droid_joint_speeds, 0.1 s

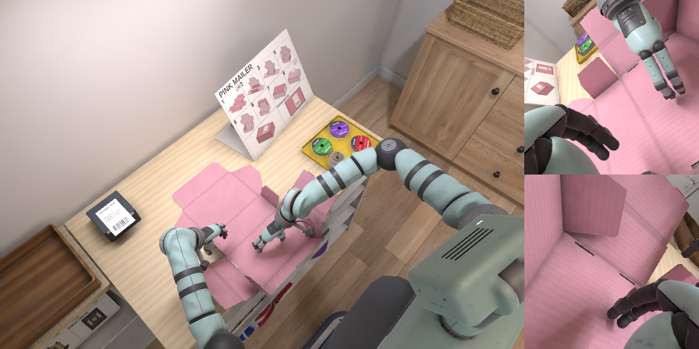R joints 77 37 -89 89 87 -37 11, 482 2 25, 0 -1 -100, 36 93 -1, 67, tips 13 0 104, 18 79 105, 3 81 105. L joints 60 30 -30 58 110 -96 -28, 584 134 86, -6 -1 -100, -17 99 0, 52, tips 13 -7 105, 18 -71 105, 3 -72 105. Torso joints 272. Base. Camera 179 330 1131, 39 -38 -84, -72 -69 -2

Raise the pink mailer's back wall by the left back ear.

[-0.04, -0.03, -0.01, -0.05, -0.03, 0.03, -0.03, 0.20, 0.000, 0.000, 0.000, 0.000, 0.000, 0.000, 0.000, 0.000, 0.000, -0.02, -0.05, -0.01, -0.06, -0.06, 0.07, -0.08, 0.56, 0.000, 0.029, 0.002, 0.000, 0.000, 0.000, 0.000, 0.000, 0.000, 0.000, 0.000, 0.000, 0.00]
